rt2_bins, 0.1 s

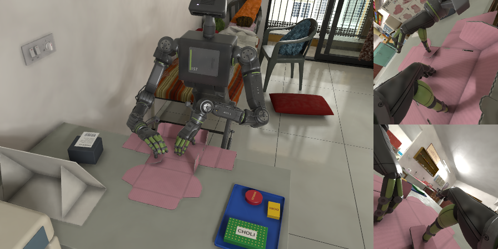R 605 -40 849, 45 58 -68, 41 54 73, 96, tips 14 -15 121, 21 105 124, 4 106 125, -12 107 122, -28 105 102. L 458 27 796, 1 1 -100, -86 51 0, 93, tips 15 7 124, 21 -102 125, 4 -101 124, -12 -102 122, -28 -100 105. Base. Camera 1591 382 1703, -80 -25 -55, -31 95 3

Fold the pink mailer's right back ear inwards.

0 128 128 128 128 128 128 0 128 128 128 128 128 128 128 128 128 128 128 128 128 128 128 128 128 128 128 128 128 5 128 128 128 128 128 128 128 127 130 128 128 128 128 128 128 128 128 128
